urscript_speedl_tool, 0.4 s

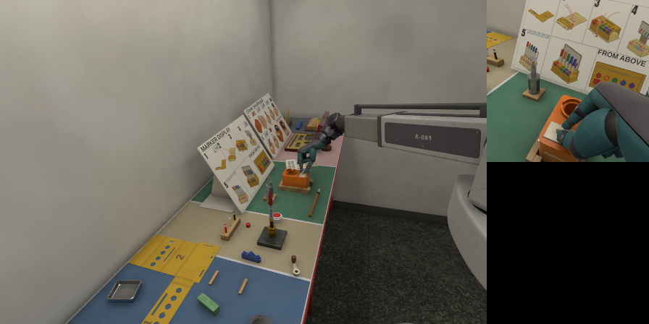R 211 528 977, -17 88 -44, -92 2 38, 0, tips 16 46 122, 16 61 122, 7 35 74, -8 29 64, -17 31 56. Base. Camera 1413, -4 43 90, 100 9 0

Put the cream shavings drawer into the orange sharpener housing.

speedl(in_tool([-0.001, -0.001, 0.007, 0.00, 0.00, 0.00]), a=5)
rq_move(255)
set_thumb([-0.001, -0.010, 0.005])
set_index([-0.001, 0.009, 0.002])
set_middle([0.000, 0.000, 0.000])
set_ring([0.000, 0.000, 0.000])
set_little([0.000, 0.000, 0.000])
set_base([0.000, 0.000, 0.000])
